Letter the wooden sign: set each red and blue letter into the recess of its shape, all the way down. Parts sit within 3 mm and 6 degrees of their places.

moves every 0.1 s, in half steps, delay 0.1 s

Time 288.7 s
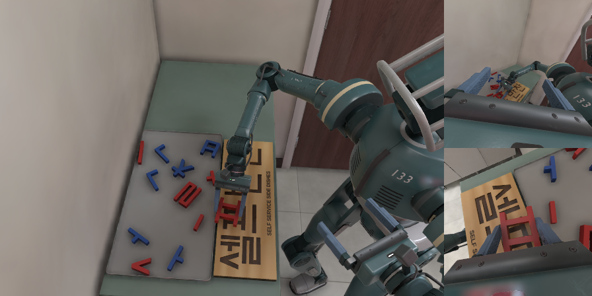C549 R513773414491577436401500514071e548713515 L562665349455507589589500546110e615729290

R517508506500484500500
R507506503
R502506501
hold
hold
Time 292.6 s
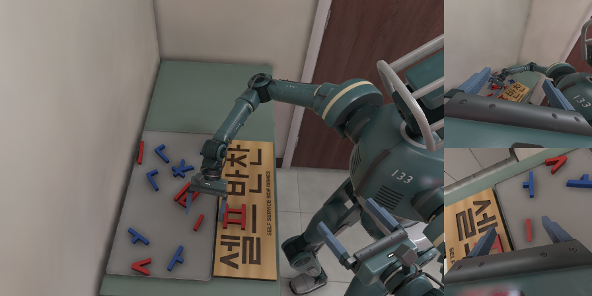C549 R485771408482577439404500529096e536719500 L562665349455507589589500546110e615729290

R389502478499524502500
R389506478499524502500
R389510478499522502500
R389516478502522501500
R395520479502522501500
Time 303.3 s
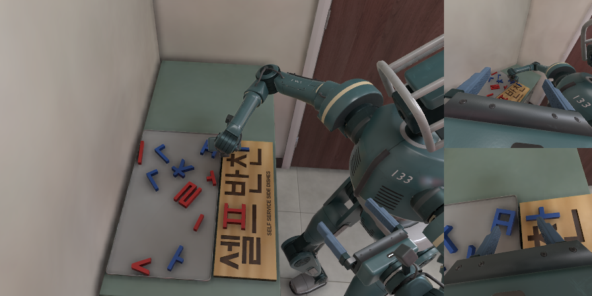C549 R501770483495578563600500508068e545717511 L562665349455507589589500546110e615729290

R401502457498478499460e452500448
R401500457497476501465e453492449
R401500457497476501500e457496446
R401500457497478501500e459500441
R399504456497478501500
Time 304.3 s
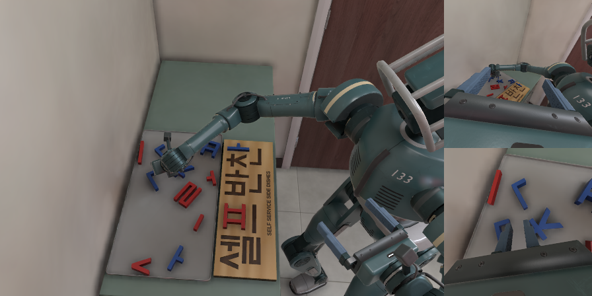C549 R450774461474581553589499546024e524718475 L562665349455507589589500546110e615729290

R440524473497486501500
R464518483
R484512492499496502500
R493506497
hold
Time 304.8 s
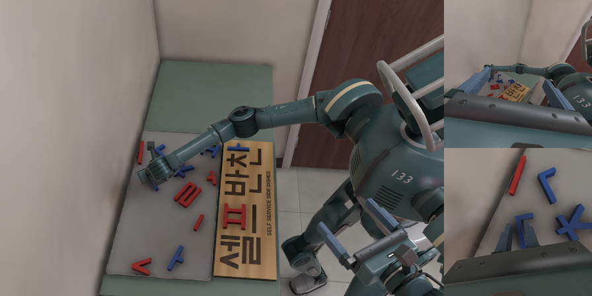C549 R441778457470581550586500552024e522718464 L562665349455507589589500546110e615729290

hold
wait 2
R502504501
R501510503
R501514503
R502516501
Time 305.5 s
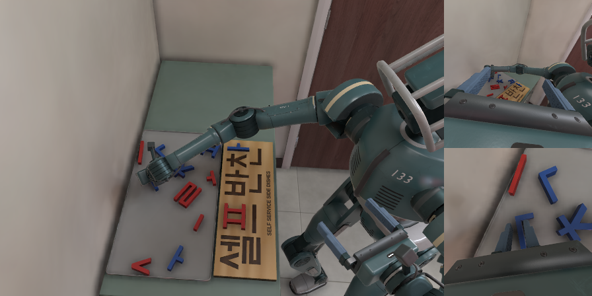C549 R441780457470581550586500551024e522718464 L562665349455507589589500546110e615729290

R501516498
R500514500
R500510500
hold
hold
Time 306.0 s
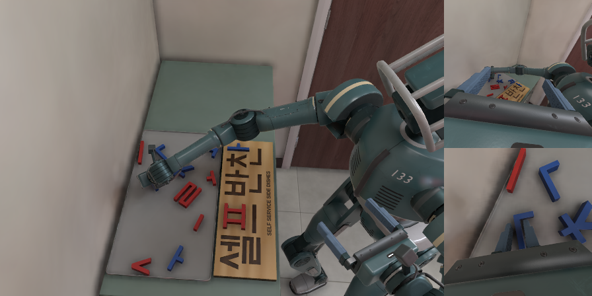C549 R441783457470581550586500552024e523720462 L562665349455507589589500546110e615729290

R500500500500500500476
hold
hold
hold
hold
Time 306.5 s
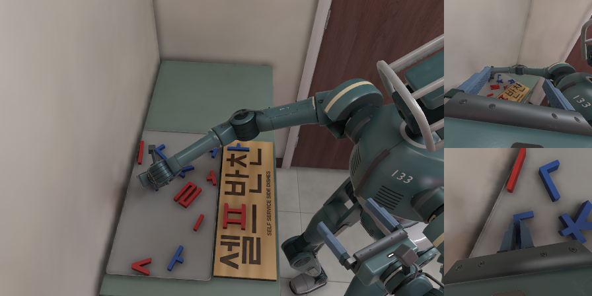C549 R441783457470581550586500552011e523720462 L562665349455507589589500546110e615729290

hold
R500498500
R500490500
R500478500
R503464499500498500500
R507454499500494500500
R518456500500484500500
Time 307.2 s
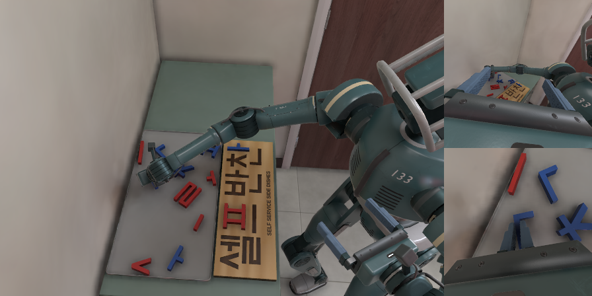C549 R442777457469581550585500553011e522717467 L562665349455507589589500546110e615729290

R531464499500474500500
R543480498500466500500
R548492496500464500500
R549500495500462500500
R547502494501462498500
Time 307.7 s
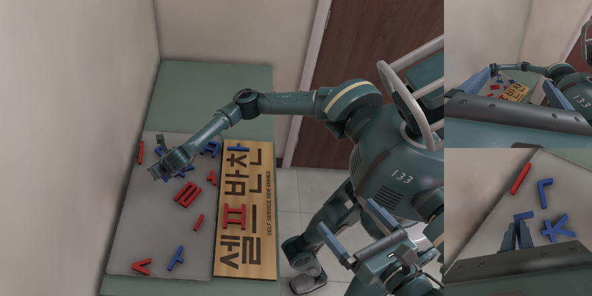C549 R452770456455581538566500576011e528716489 L562665349455507589589500546110e615730290

R547502494501460498500
R549502495500460500500
R549502495500462500500
R549500495498462499500
R549500495498462499500
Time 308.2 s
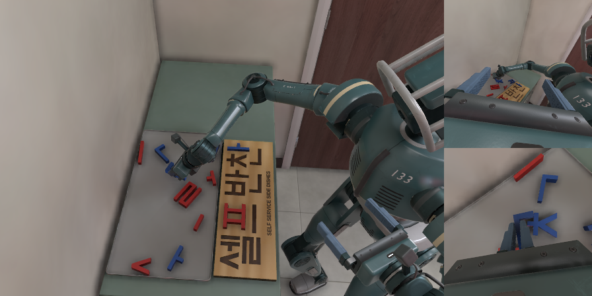C549 R464771454445581523538500592011e537713504 L562665349455507589589500546110e615730290

R549500495500462500500
R548502492500462500500
R550502493500462500500
R552500494500460500500
R552500494500460500500
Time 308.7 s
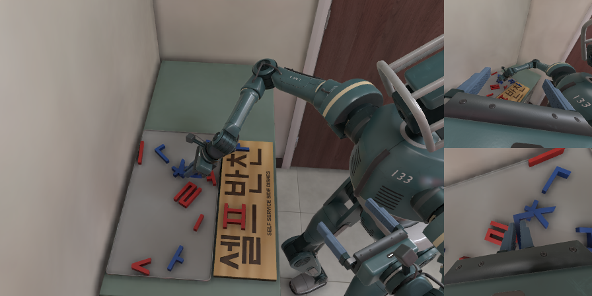C549 R478771453441581500500500600011e546707516 L562665349455507589589500546110e615730290

R550500493500462500500
R550500493500462500500
R552500494500462500500
R554500494500462500500
R554500494498462499500
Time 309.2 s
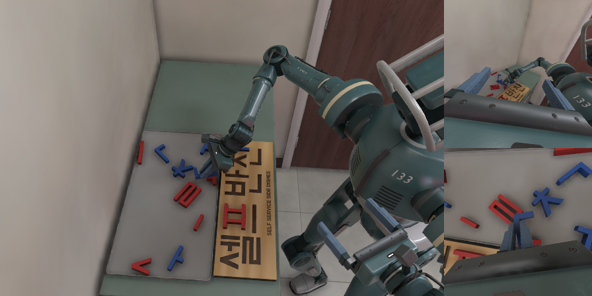C549 R491771451444581482469499595011e555699524 L562665349455507589589500546110e615730290

R552500494498460499500
R552500494500460500500
R554502494500462500500
R555500495500462500500
R555500495500462500500
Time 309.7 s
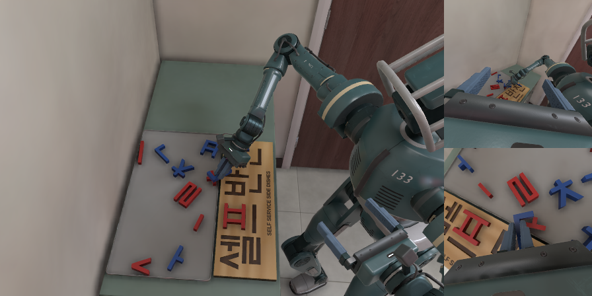C549 R505771449454581463438500578011e564691528 L562665349455507589589500546110e615730290

R555500495500460500500
R554500494500460500500
R554500494500462500500
R556500494500462500500e516482503
R557502496500460500500e516484503
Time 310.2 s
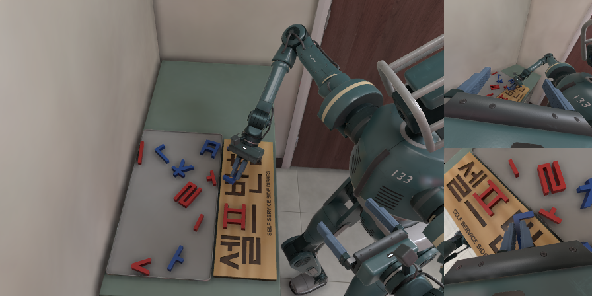C549 R521771448471581449413500549011e569685530 L562665349455507589589500546110e615730290

R557504496500460500500
R557510496500460500500
R555512495500460500500
R550514497500464500500
R543514498500470500500
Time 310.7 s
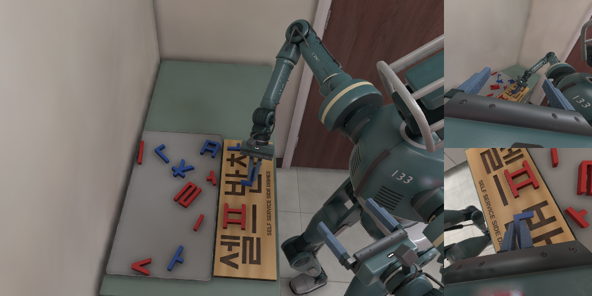C549 R534773447489581443402500519011e571682530 L562665349455507589589500546110e615730290

R529512500500480500500
R515508501500490500500
R504506500500496500500
hold
R500502500
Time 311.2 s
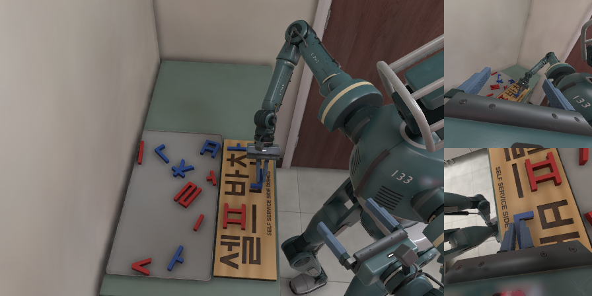C549 R539775447496581442400500507011e570683530 L562665349455507589589500546110e615730290

hold
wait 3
R501502498
R499508497
R499510497
R498512499
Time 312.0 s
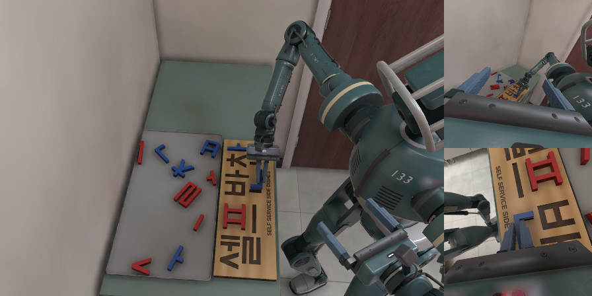C549 R539776447496581442400500507011e569684530 L562665349455507589589500546110e615730290

R500512500502500501500
R500512500
R500512500
R500512500
R500512500
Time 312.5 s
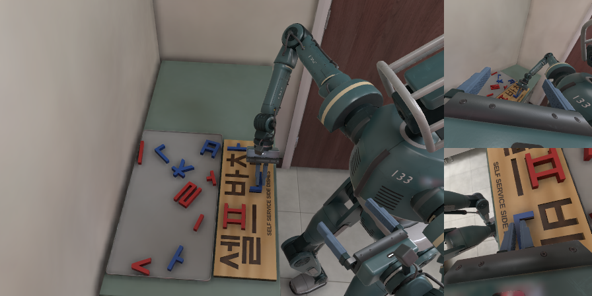C549 R539780447496581442400500507011e568686529 L562665349455507589589500546110e615730290

R500510500
R500506500
hold
hold
R500502500500500500510
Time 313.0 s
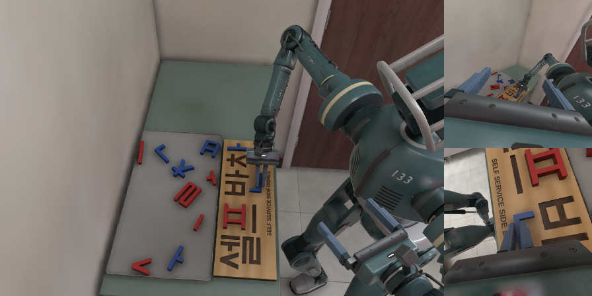C549 R539781447496582442400500507011e567687529 L562665349455507589589500546110e615730290

R500502500500500500506
hold
hold
R500498500
R500490500
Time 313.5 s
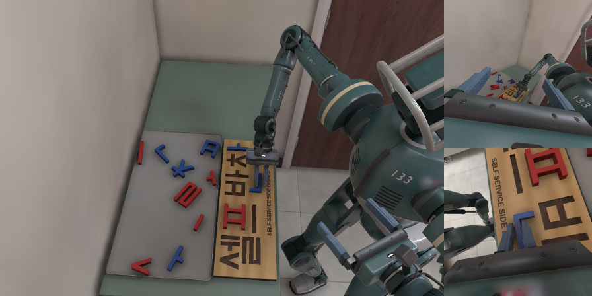C549 R539781447496582442400500507017e567687529 L562665349455507589589500546110e615730290

R498480499
R495468496
R485460490500504500500
R462462477500508500500
R439468460498510499507
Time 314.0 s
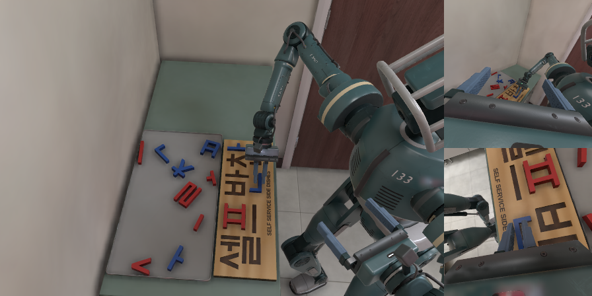C549 R536773445494582443400500510017e568685530 L562665349455507589589500546110e615730290

R422482450498512499500
R417494447500516500500
R413498445500516500500
R414500444499516502500
R413504445499516502500
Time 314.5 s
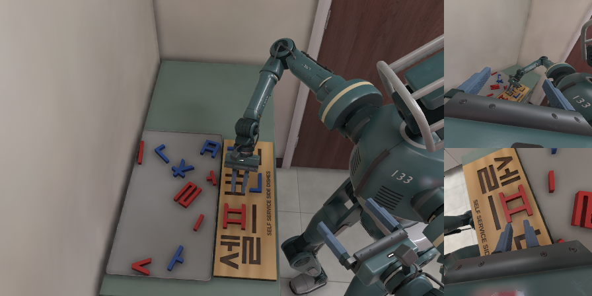C549 R512771429486581443403500524024e555701523 L562665349455507589589500546110e615730290

R413508445500516500500e442554450
R415514446500516500500
R417520447500516500500
R425522453500514500500
R438520462499510502500
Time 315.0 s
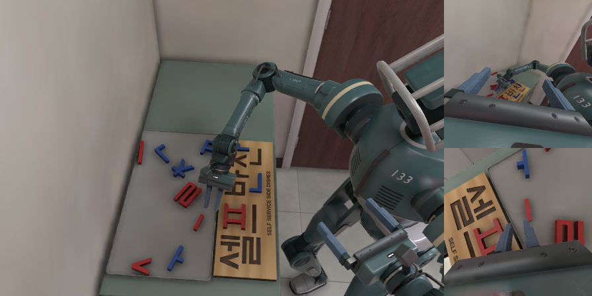C549 R492775417480581445407501536024e542714509 L562665349455507589589500546110e615729290

R461516475499506502500
R480512486500504500500
hold
hold
hold
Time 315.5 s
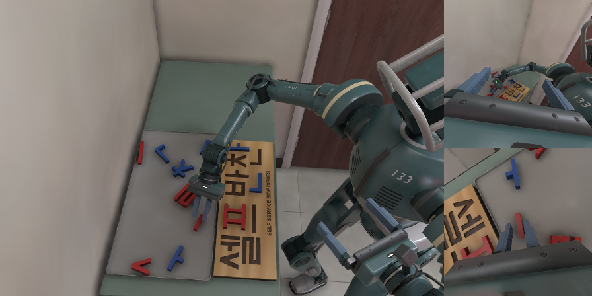C549 R486777413478581446408500539024e539718504 L562665349455507589589500546110e615729290

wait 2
R498506499
R496512498
R497516496500502500500
R497516496
R499516497
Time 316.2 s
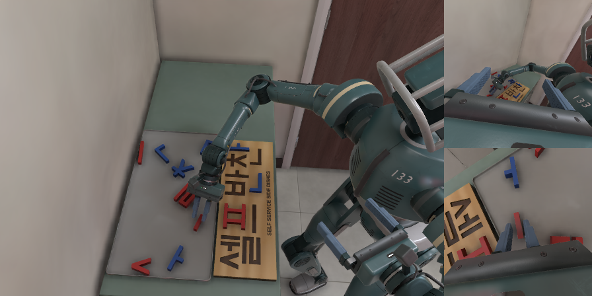C549 R486780412477581446408500539024e538719503 L562665349455507589589500546110e615730290

R500516500
R500512500
hold
R500502500
R500500500500500500476
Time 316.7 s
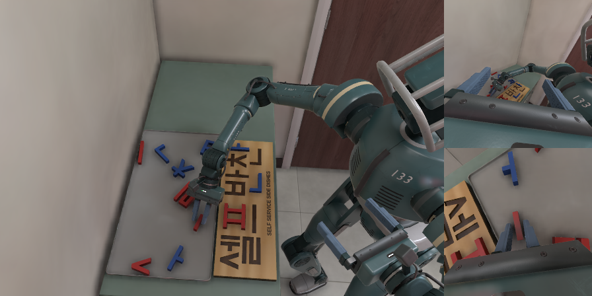C549 R486783412477581446408500540024e538720503 L562665349455507589589500546110e615730290

R500500500
hold
hold
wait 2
R500498500
R500490500
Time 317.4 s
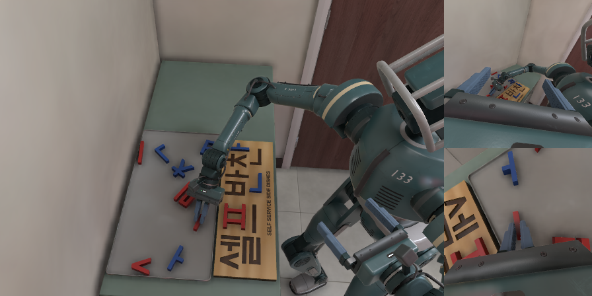C549 R486783412477581446408500540011e538720503 L562665349455507589589500546110e615730290

R500478500
R503466499500502500500
R505458498500506500500
R510458494500516500500
R517466488502526501500
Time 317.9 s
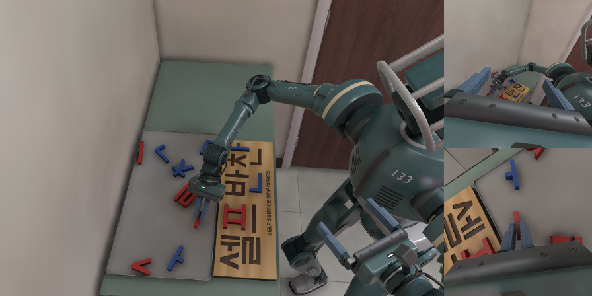C549 R487774412474581447411500545011e538717504 L562665349455507589589500546110e615730290

R523482484502532501500
R526494483500536500500
R527500484499538497500
R527500484501538498500
R527500484500538500500
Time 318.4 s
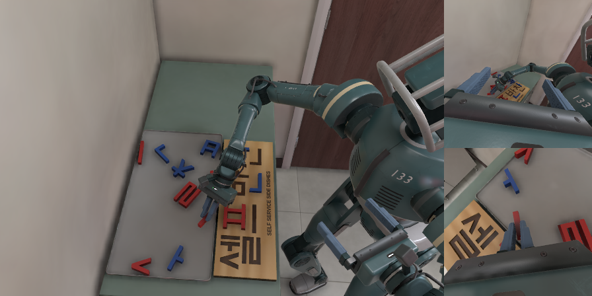C549 R493772408460581457427500568011e538721502 L562665349455507589589500546110e615730290

R528502482500540500500
R527500484500540500500e489528462
R527500484500538500500
R527500484500538500500
R529502485501538498500
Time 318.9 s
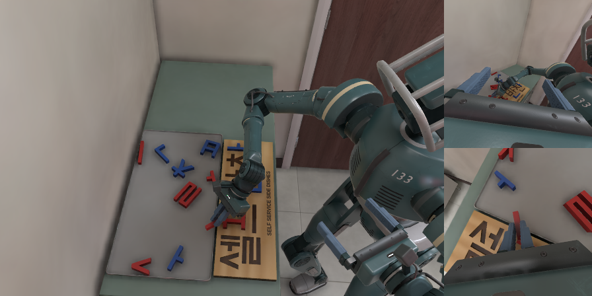C549 R501771403447581475458500591011e536729492 L562665349455507589589500546110e615729290

R529504485501538498500
R529506485500538500500
R528510487500538500500e491524440
R530512488502538501500e486512440
R526512488502534501500e485502444
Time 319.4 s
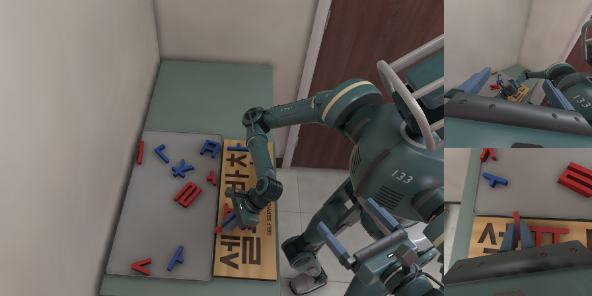C549 R508773400442581493488500599011e534736477 L562665349455507589589500546110e615730290

R523512489500528500500e487498454
R516510494501518498500e490496471
R508508497501510498500e493494483
Re492490494
R501504498
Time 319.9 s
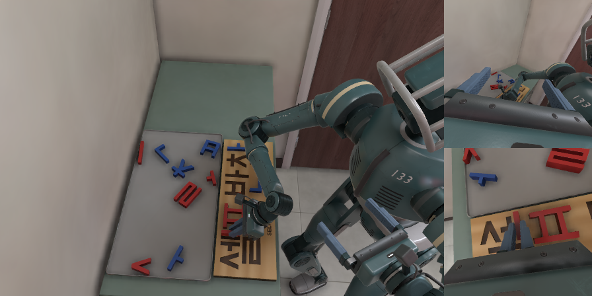C549 R512775398442581504507500600011e531735469 L562665349455507589589500546110e615730290

hold
Re497494501
hold
hold
hold
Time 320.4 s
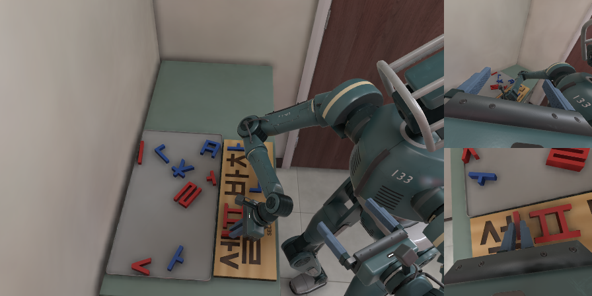C549 R512776398442581504507500600011e531734469 L562665349455507589589500546110e615729290

R500502500
R500506500499502502500e496494498
R498510499e493490497
R498510499499500502500e492490498
R500512500e494492499
R500512500e495490497
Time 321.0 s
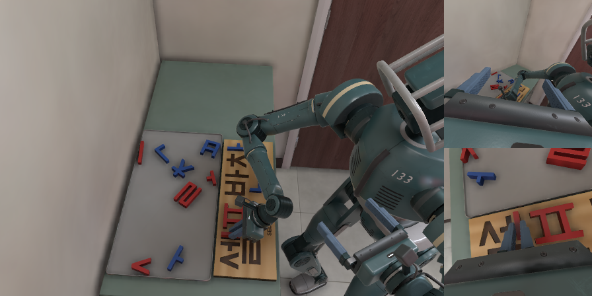C549 R512778398441580504507500600011e529732469 L562665349455507589589500546110e615730290

R500512500e495490497
R500510500e495490497
R500510500e495490497
R500506500e494488495
R500504500e495492496
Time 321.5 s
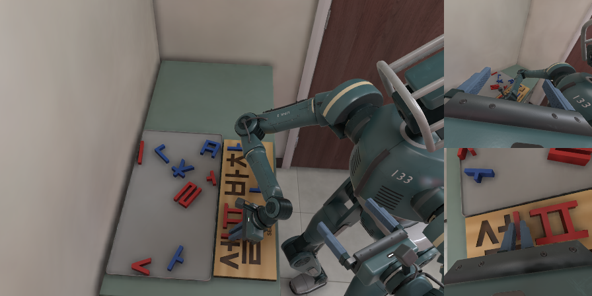C549 R512781398441580504507500600011e528729468 L562665349455507589589500546110e615729290

Re497496496
hold
hold
hold
R500502500500500500510
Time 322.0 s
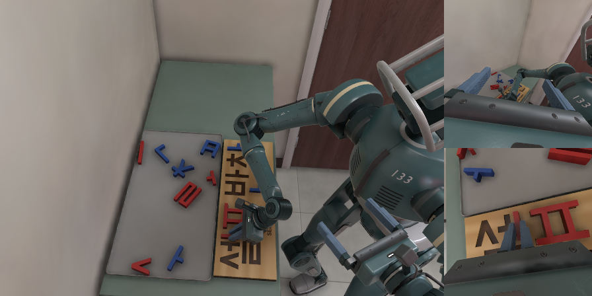C549 R512781398441580504507500600012e527729468 L562665349455507589589500546110e615730290

R500502500500500500506
hold
hold
R500494500
R500486500e495488497
R497474501e486472496
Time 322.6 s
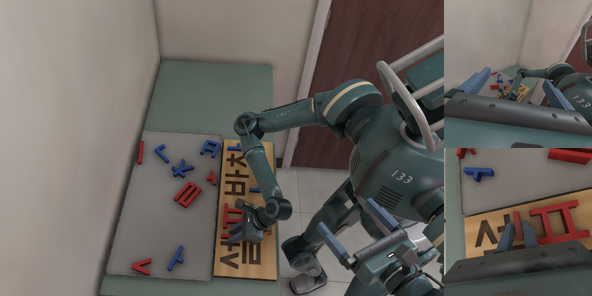C549 R512780398441580504507500600018e527728468 L562665349455507589589500546110e615729290

R492464498e480458495
R470460493500494500500e478446496
R440462482501488503500e479446501
R413474474501484503504e486458502
R399486470499482502500
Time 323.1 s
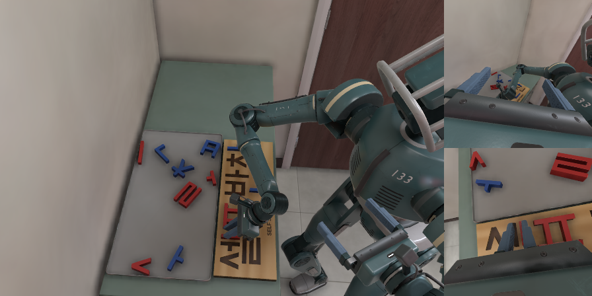C549 R503771395439580501501500600017e522716467 L562665349455507589589500546110e615729290

R394494467499480502500
R392498466498480504500
R392502466498480504500
R392506466498478504500
R390512465498478504500e495492464
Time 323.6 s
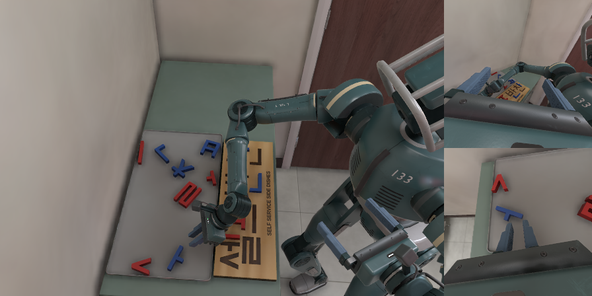C549 R475771387439579490484500599021e521713464 L562665349455507589589500546110e615729290

R392516466498480504500
R398520467498480504500
R412524471498482504500
R434522480498486504500
R462518486
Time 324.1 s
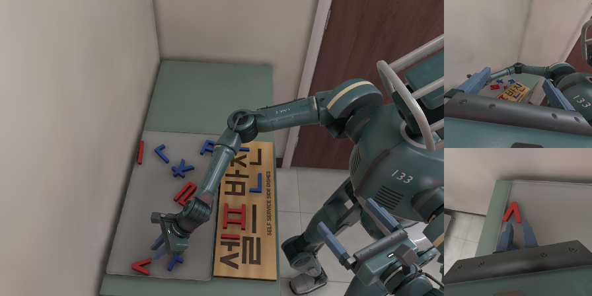C549 R448776379440577479467500594021e521714451 L562665349455507589589500546110e615729290

R484512492
R495506496500498500500
hold
R502502501
hold
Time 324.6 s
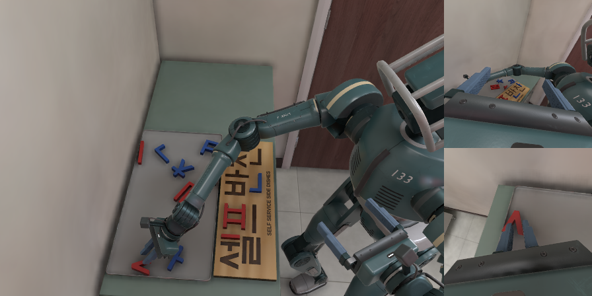C549 R446777378440577478465500594021e522715448 L562665349455507589589500546110e615729290

hold
hold
R500506500
R500510500
R500516500
R500518500
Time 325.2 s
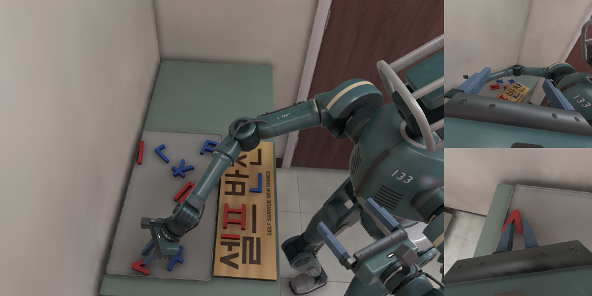C549 R446779378440577478465500594021e522716448 L562665349455507589589500546110e615729290

R500518500
R500514500
R500510500
hold
R498502499
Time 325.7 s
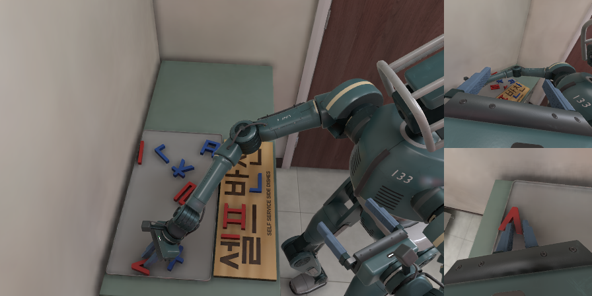C549 R446783378440577478465500594021e523717447 L562665349455507589589500546110e615729290

R498500499500500500479
R500500500
hold
hold
R500498500
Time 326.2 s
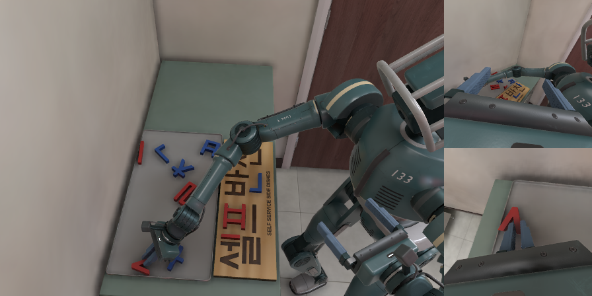C549 R446783378440577478465500594011e523717446 L562665349455507589589500546110e615729290

R500490500
R502478501
R506464501
R517454501
R546456502
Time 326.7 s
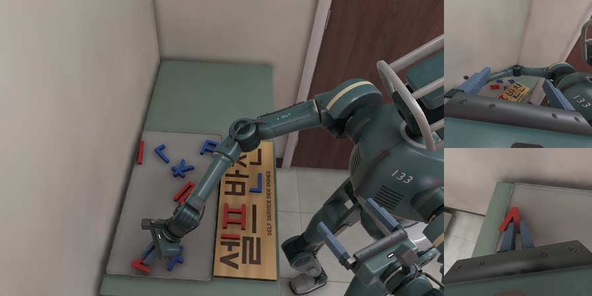C549 R447777378440577478465500594011e521714450 L562665349455507589589500546110e615729290

R575464505500502500500
R597482506
R607494507501502498500e499494544
R612502507501502498500
R612502507
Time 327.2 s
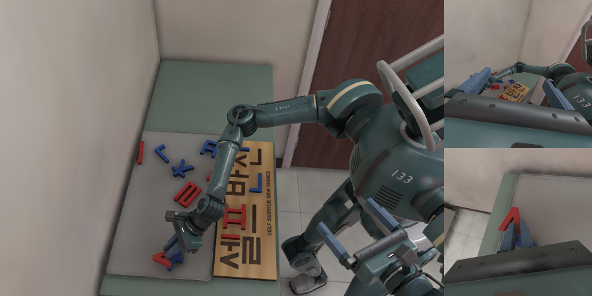C549 R469770379439577478466500594011e520712463 L562665349455507589589500546110e615730290

R614506508503504499500
R612510507
R611512504e505518498
R610516506500502500500e505520494
R599516505e506522487
